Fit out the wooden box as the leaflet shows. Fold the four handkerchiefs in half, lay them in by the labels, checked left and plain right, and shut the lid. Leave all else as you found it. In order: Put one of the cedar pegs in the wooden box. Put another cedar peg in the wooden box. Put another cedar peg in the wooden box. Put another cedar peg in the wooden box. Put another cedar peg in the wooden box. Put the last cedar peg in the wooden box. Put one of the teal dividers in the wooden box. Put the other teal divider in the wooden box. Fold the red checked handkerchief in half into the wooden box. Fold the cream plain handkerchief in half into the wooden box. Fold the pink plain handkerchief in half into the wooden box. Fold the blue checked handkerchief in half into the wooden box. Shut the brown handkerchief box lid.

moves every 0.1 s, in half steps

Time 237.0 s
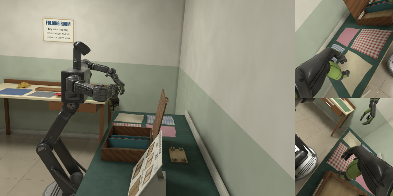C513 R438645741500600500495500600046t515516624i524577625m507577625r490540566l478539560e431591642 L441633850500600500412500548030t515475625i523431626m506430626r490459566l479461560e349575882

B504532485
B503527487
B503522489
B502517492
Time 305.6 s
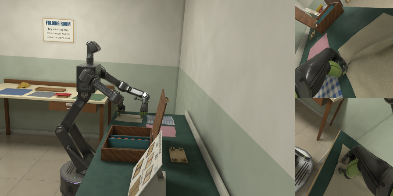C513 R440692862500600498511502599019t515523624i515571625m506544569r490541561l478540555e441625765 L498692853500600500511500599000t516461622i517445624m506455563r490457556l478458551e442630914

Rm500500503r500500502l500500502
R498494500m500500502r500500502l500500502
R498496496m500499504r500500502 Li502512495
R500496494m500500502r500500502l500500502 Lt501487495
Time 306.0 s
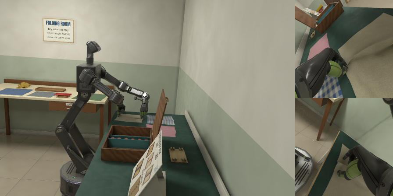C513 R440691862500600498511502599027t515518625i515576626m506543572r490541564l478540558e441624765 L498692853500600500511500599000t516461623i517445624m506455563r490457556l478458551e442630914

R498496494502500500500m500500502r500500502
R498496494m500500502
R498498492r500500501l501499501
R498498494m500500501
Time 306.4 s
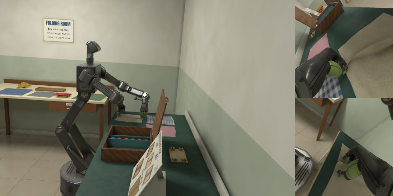C513 R440691860500600499511501599027t515518625i515576626m506543574r490541565l479539559e441624763 L498692853500600500511500599000t516461623i517445624m506455563r490457556l478458551e442630914

R498498494
R498496494502500500500
R498496494
R498500494
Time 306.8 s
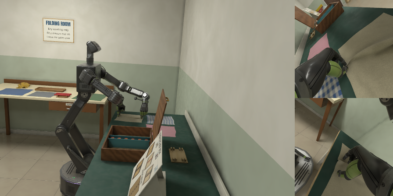C513 R440690859500600500511500599027t515518625i515576626m506543574r490541566l479539559e440624762 L498692853500600500511500599000t516461623i517445624m506455563r490457556l478458551e442630914

R500506496
R500508500
R498504502
hold
hold
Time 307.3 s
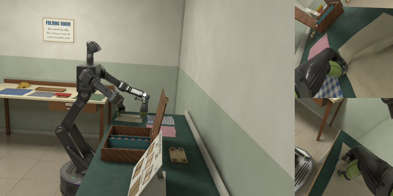C513 R440692859500600500511500599027t515518625i515576626m506543574r490541566l479539559e440624761 L498692853500600500511500599000t516461623i517445624m506455563r490457556l478458551e442630914

hold
R498500500
R498504500
R500508500
R498508500
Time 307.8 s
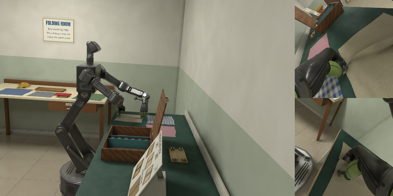C513 R440693859500600500511500599027t515518625i515575626m506543574r490541566l479539559e439625762 L498692853500600500511500599000t516461623i517445624m506455563r490457556l478458551e442630914

R498506500
R498508500
hold
Rt500502500
hold
R498506498i500500499
hold
Rt500503499
hold
Ri500500501
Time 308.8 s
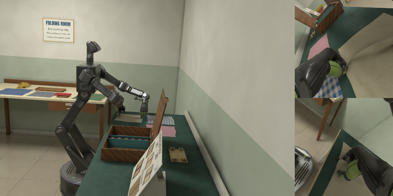C513 R440693859500600499511501599027t515517624i515575625m506544574r490541566l479539559e439625762 L498692853500600500511500599000t516461623i517445624m506455563r490457556l478458551e442630914

Rt500505500i500497501
Rt501511499i501491499m500500497r500500498l500500498
R498508498t501517497i502485497r500500497
Rt501517496i502483496m500500497l501500497
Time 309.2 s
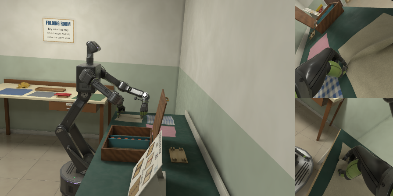C513 R440693859500600500511501599016t515523623i516564623m506543572r490541563l479539558e439625762 L498692853500600500511500599000t516461623i517445624m506455563r490457556l478458551e442630914

Rt501517496i501488497m500500497r500500497
Rt501515497i500493499m500500497r500500497l501501497 L496508506
Rt501511498i500496499m500500497
Rt501509499i501496500m500500497r500500497l500500498
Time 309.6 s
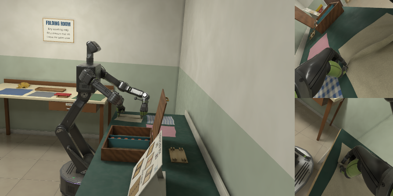C513 R440693859500600499511501599000t516535621i517555621m506543568r490540560l479540555e439625762 L498692853500600500511500599000t516461623i517445624m506455563r490457556l478458551e442630914

Rt501509498i501495499m500500497l500500498
Rt501510498m500500497r500501497l500500498
Rt501510498i500495499m500500497l500501498
Ri500495499m500501498
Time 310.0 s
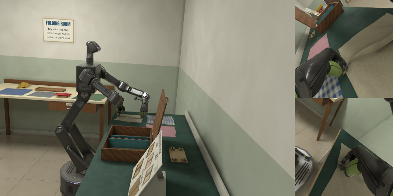C513 R440693859500600500511500599000t516538622i517553622m506544564r491541557l479540552e439625762 L498692853500600500511500599000t516461623i517445624m506455563r490457556l478458551e442630914

Rt501510497i501494498m500501498r499501499l500501499
Rt501511497i501493498m500501499r499501499l500501499 L496506506
R500502502 L496504506
R498498502t501512496r500501499 L496500506
R498496502i501492497 L496496506
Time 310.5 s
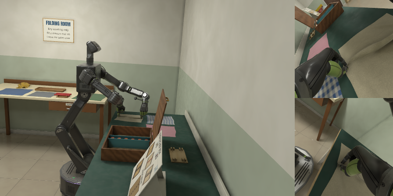C513 R440693859500600500511501599000t515539623i517553623m506545563r490542556l478541551e439625762 L498692853500600500511500599000t517460623i517445624m506455563r490457556l478458551e441630914

R498490502t501512496 L498490504
R498482500 L498484502t500488496
R498472500 L498472500
R498462500t502513496i502491497 L496462500
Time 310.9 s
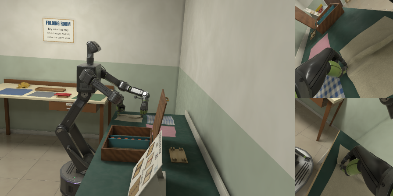C513 R440689859500600500511500599000t515539623i517553623m506545563r490543556l478541551e440624761 L498688854500600500511500599000t517460623i517445624m506455563r490457556l478458551e442629916

R498450498 L496448500500500498500
R498438498500498498500i502490496 L496438500500498494500i501513495
R496432498t501513495i501489496 L498430500500498490500
R496430498500496500500 L496428502500498488500i502513495
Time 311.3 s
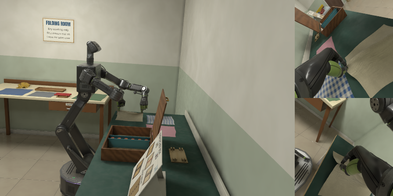C513 R440676858500600500510500599000t515539623i517553624m506545563r490543556l478541551e442618760 L498675854505600501510499599000t516460623i516445624m506455563r490457556l478458551e442626922

R496432496 L494430502498496486500t501488495
R498430494500496500500t502514495 L494430502498494482500e498478538
R496432494500494500500i502488496e512452492 L494430502500494480500
R496432496500494500500e512448494 L494430502500496480500
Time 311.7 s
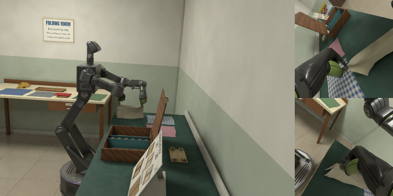C513 R440661857500600500506500600000t515539624i517553624m506545563r490543556l478541551e445608758 L498660854519598500506498600000t516460623i516445624m506455563r490457556l478458551e441621930

R496430496500494500500i502488495 L496430502498496480500
R498430494500494500500t502516494i502488495 L496432504498494482500
R498432494500494500500 L494432502498494482500
R496432494500496500500 L494432502500496480500
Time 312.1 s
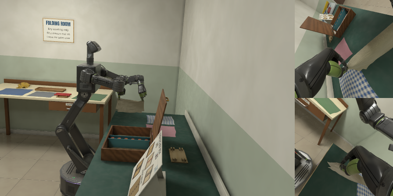C513 R440646856501600500502500600000t515539624i517552624m506545563r490543556l478541551e446598757 L497645855533594500502499600000t516460623i516445624m506455563r490457556l478458551e441617936

R496442494500496500500 L496442502500496482500
R496458496500496500500 L496456500500496488500
R498478498 L496476500500498494500
R500490500
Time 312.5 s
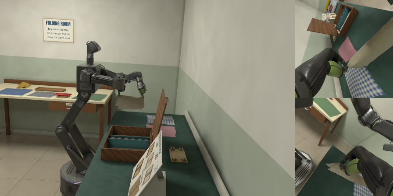C513 R440639856501600500500500600000t515539624i517552624m506545563r490543556l478541551e446593756 L497638855540592501500499600000t516460623i516445624m506455563r490457556l478458551e441614938

hold
hold
hold
hold
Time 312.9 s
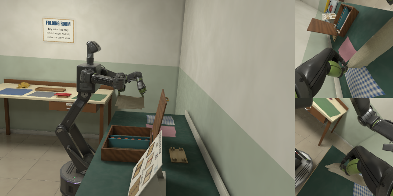C513 R440639856501600500500500600000t515539624i517552624m506545563r490543556l478541551e446593756 L497638855540592501500499600000t516460623i516445624m506455563r490457556l478458551e441614938

hold
hold
hold
hold
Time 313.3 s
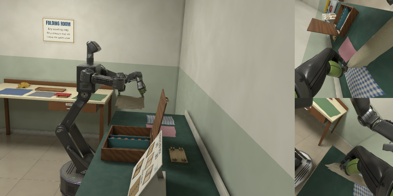C513 R440639856501600500500500600000t515539624i517552624m506545563r490543556l478541551e446593756 L497638855540592501500499600000t516460623i516445624m506455563r490457556l478458551e441614938

hold
hold
hold
hold
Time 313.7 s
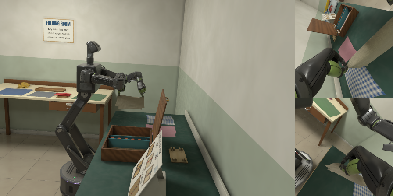C513 R440639856501600500500500600000t515539624i517552624m506545563r490543556l478541551e446593756 L497638855540592501500499600000t516460623i516445624m506455563r490457556l478458551e441614938

hold
B500496500
B501491500
B501485500
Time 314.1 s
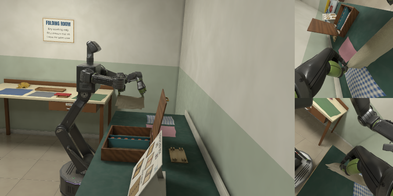C513 R440639854501600500500500600000t515539624i517552624m506545563r490543556l478541551e447593754 L497638854540592500500499600000t516460623i516445624m506455563r490457556l478458551e441614936

R498498492 B501480500
B501474500
B502469500
B502464500
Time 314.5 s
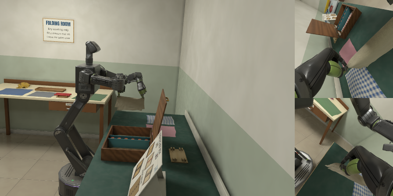C513 R440639842501600500500500600000t515539624i517552624m506545563r490543556l478541551e447593743 L498638841540592501500499600000t516460623i516445624m506455563r490457556l478458551e441614925

B502460500
B503456500
B503451500
B503447499
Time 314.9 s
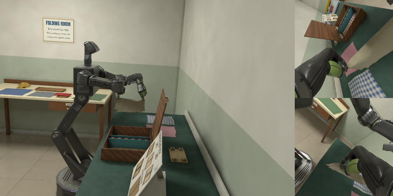C513 R442639822501600500500500600000t515539624i517552624m506545563r490543556l478541551e448593725 L499638822540592501500499600000t516460623i516445624m506455563r490457556l478458551e442614907

B503444499
B503441500
B504438500
B504436500
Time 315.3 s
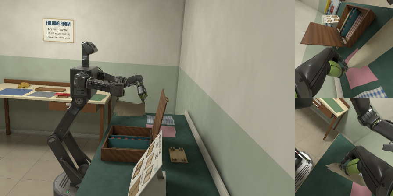C513 R443639796501600500501500600000t515539624i517552624m506545563r490543556l478541551e449593699 L500638795540592501500499600000t516460623i516445624m506455563r490457556l478458551e444614881

B504434500
B504432500
B504431500
B504431500
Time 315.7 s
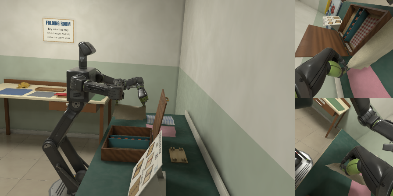C513 R445639766501600500500500600000t515539624i517552624m506545563r490543556l478541551e451593670 L502638766540592501500499600000t516460623i516445624m506455563r490457556l478458551e445614852

B504431500
B504431499
B504432499
B504434500
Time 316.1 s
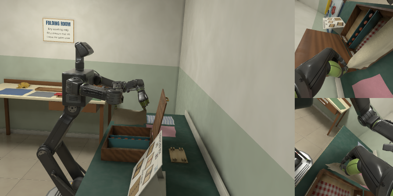C513 R446639736501600500501500600000t515539624i517552624m506545563r490543556l478541551e452593640 L504638735540592501500499600000t516460623i516445624m506455563r490457556l478458551e447614822

B503436500
B503438500
B504440500
B504443500
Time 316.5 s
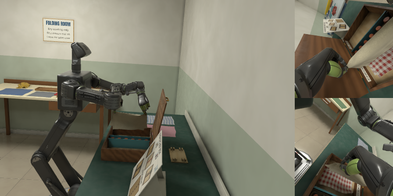C513 R447639709501600500501500600000t515539624i517552624m506545563r490543556l478541551e454593613 L505638709540592501500499600000t516460623i516445624m506455563r490457556l478458551e448614795

B503446500
B503450500
B503455500
B502459500
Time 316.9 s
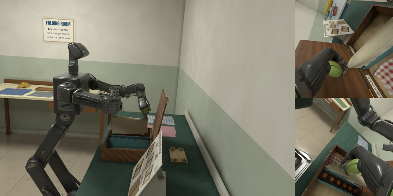C513 R448639688501600501501499600000t515539624i517552624m506545563r490543556l478541551e455593591 L506638687540592501500499600000t516460623i516445624m506455563r490457556l478458551e449614773

B502464500
B502468500
B501474500
B501479500
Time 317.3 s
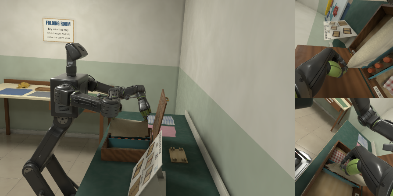C513 R449639675501600501501499600000t515539624i517552624m506545563r490543556l478541551e455593577 L507638674540592501500499600000t516460623i516445624m506455563r490457556l478458551e450614759

B501484500
B501490500
B500496500
hold
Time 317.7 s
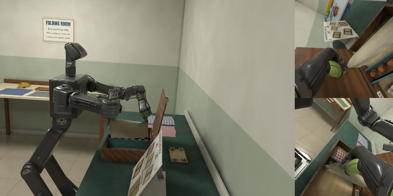C513 R449639671501600500501500600000t515539624i517552624m506545563r490543556l478541551e456593572 L507638671540592501500499600000t516460623i516445624m506455563r490457556l478458551e450614754

hold
hold
hold
hold
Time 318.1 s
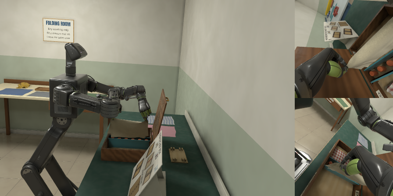C513 R449639672501600500501500600000t515539624i517552624m506545563r490543556l478541551e456593572 L507638671540592501500499600000t516460623i516445624m506455563r490457556l478458551e450614754

hold
hold
hold
hold
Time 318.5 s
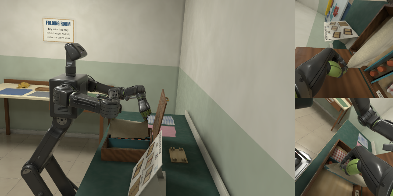C513 R449639672501600500501500600000t515539624i517552624m506545563r490543556l478541551e455593572 L507638671540592501500499600000t516460623i516445624m506455563r490457556l478458551e450614754

hold
hold
R498508498 L498508500500500498500
R498518496 L498518500500500496500
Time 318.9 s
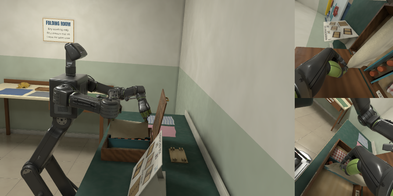C513 R449640672501600500501500600000t515539624i517552624m506545563r490543556l478541551e455593572 L507639671541591501500499600000t516460623i516445624m506455563r490457556l478458551e450614754

R500528494 L498528498500500492500
R502534492 L498534498498500492500
R500536494 L498538500498500492500
R500536498500500500500 L500538502500500494500
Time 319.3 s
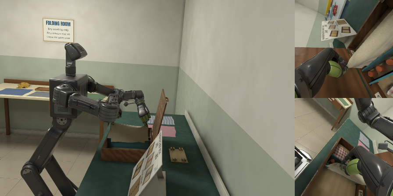C513 R450648671500600500501500600000t515539624i517552624m506545563r490543556l478541551e454598571 L507647671546589500500500600000t516460623i516445624m506455563r490457556l478458551e447619756

R500536502 L500536504500500496500
R498536506 L498536506
R498534506500500500500 L498536506
R498534502 L498534504
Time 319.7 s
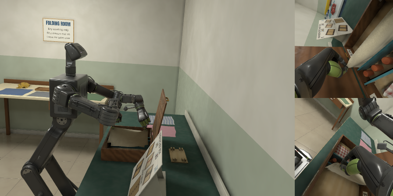C513 R450656672500600500500500600000t515539624i517552624m506545563r490543556l478541551e454603572 L507655672547588500500500600000t516460623i516445624m506455563r490457556l478458551e445622756

R498534496 L498532496
R498534488 L498532488
R498530480 L496530480
R498528476 L496528476
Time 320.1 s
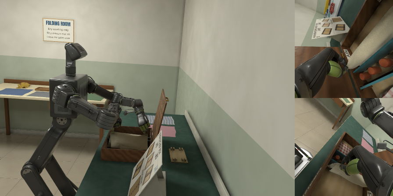C513 R450663669500600500501500600000t515539624i517552624m506545563r490543556l478541551e452607570 L507662670547588500500500600000t516460623i516445624m506455563r490457556l478458551e444626755

R498526474 L498526472
R498528474 L498526472
R498526474 L498526474
R498526472e486500480 L496526474
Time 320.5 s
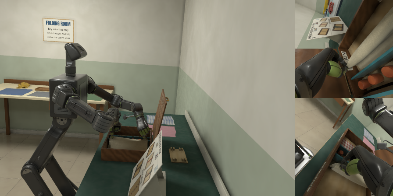C513 R450669663500600500500500600000t515539624i517552624m506545563r490543556l478541551e448610565 L507668664547588500500500600000t516460623i516445624m506455563r490457556l478458551e444629750

R498526474e484504478 L496524474
R498526474e484506480 L498524474
R498526474 L498526474
R498526474 L498526474
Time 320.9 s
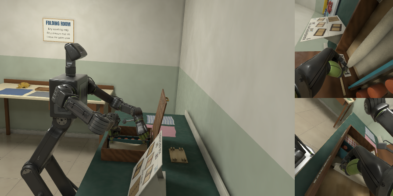C513 R450675657500600500500500600000t515539624i517552624m506545563r490543556l478541551e445611560 L507675658547588500500500600000t516460623i516445624m506455563r490457556l478458551e445632745

R498526474 L498526474
R498526474 L498526474
R498526474 L498526474
R498526474 L496524472
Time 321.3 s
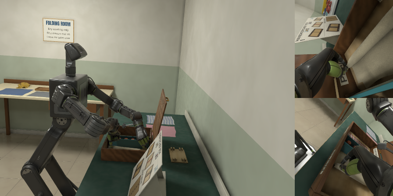C513 R449682651500600500500500600000t515539624i517552624m506545563r490543556l478541551e441612556 L507681652547588500500500600000t516460623i516445624m506455563r490457556l478458551e445635739

R498522470 L496520472
R498518468 L498516470
R498514466 L498512468
R498512468 L498510466
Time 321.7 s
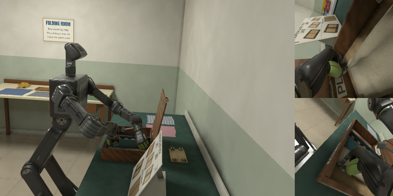C513 R449686644500600500500500600000t515539624i517552624m506545563r490543556l478541551e436612552 L507685645547588500500500600000t516460623i516445624m506455563r490457556l478458551e445637733

R498508474 L498506472
R498504482 L498504482
R496500492
L498498500
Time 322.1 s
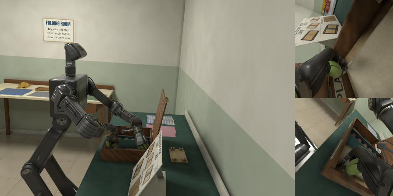C513 R449687641500600500500500600000t515539624i517552624m506545563r490543556l478541551e433611549 L507686642547588500500500600000t516460623i516445624m506455563r490457556l478458551e446638729

hold
hold
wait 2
R498498504 L498498502
hold
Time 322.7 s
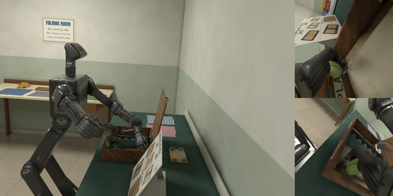C513 R449687641500600500500500600000t515539624i517552624m506545563r490543556l478541551e434611549 L507686642547588500500500600000t516460623i516445624m506455563r490457556l478458551e446638729

hold
hold
Rt502513495i502490496m500500501r500500501 L498498504t501489496i502511496
R498498504t501504498i501498499m500498503r500499502l500500503 Lt500498499i501503499m500502503r500500503l501501503
Rt500494500i499508501m500499506r500498505l501498507 L498498504t499507501i499494501m500501507r501503506l501503505
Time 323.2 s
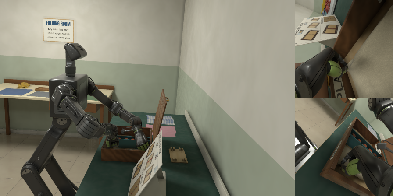C513 R449687641500600500500500600000t515539623i517553624m506543565r490542558l478541553e434611549 L507686642547588500500500600000t516461623i517445624m506457565r490458558l478459553e446638729

R498498504t500491501i498511501m500499510r500498508 L498496504t499510501i499491501r500502505l500502504
R498498504t500490501i498512501r500499507l500499503 L498496504t499511501i498490501m500500504
R498496504t500494501i499506501l500500502 L498494504t500506501i499495501m500500502r500500502l500500502
R498490504r500500502l500500502 L498490504m500500502r500500502
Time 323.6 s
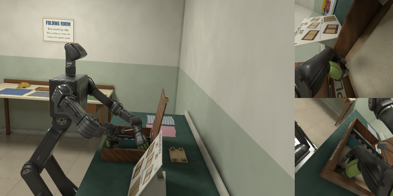C513 R449686642500600500500500600010t515529624i515565626m506543574r490540565l478539558e434611549 L507685643547588500500500600010t515471624i515435626m507457570r490460562l478461557e446638729

R498482504 L498482502m500500502r500500502
R498474502 L498474502m500500502r500500502l501500502
R498468504 L498468506m500500502r500500502
R498462510 L498462512m500500502r500500502
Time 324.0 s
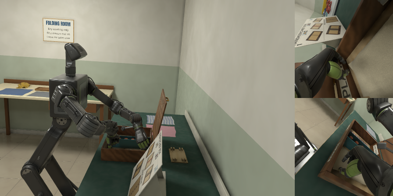C513 R449681642500600500501500600010t515529625i515565626m506543574r490540566l479539559e434609549 L507680643547588500500500600010t515471624i515435626m507457573r490460565l479461559e447636731

R498460520 L498460518l500500501
R498462532 L498462530
R498468540e530492526 L498468540
R498480546e534496534 L500478546
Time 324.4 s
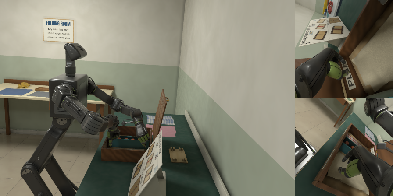C513 R449674649500600500500500600010t515529625i515565626m506543574r490540566l479539559e438607552 L507673650547588500500500600010t515471624i515435626m507457574r490460566l478461560e447633736

R498488544 L498488544
R498494528 L498494528
hold
hold
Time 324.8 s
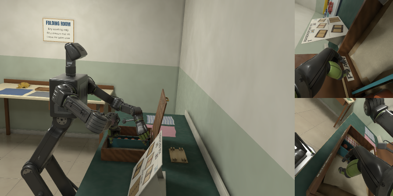C513 R450673654500600500500500600010t515529625i515565626m506543574r490540566l479539559e442608557 L507672655547588500500500600010t515471624i515435626m507457574r490460566l478461560e446632741

hold
hold
R498504504504500500500t500506500i501494500 L494504506504500500500t500495500i501507500
R498512506510500500500 L490512512510500500500
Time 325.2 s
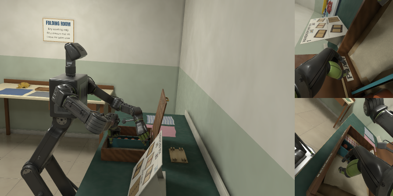C513 R449674654500600502501498600006t515531625i516562626m506543574r490540566l479539559e442608556 L506673655547588502500498600006t515469625i516439626m507457574r490460566l478461560e446632741

R498518508514500500500t500506500i501493500 L484518516514500500500t500495500i501507500
R498522508516500500500t500502499i500497499 L482522518518500500500t499495500
R496524510518500500500t500506498i500493498m500500499r500500499l500500499 L482524518518500500500t500497499i501505498
R496524510520500500500t500502500i500499500m500500501r499500500l501500500 L482524518518500500500t500491497i501509496m500500498r500500498l501500498
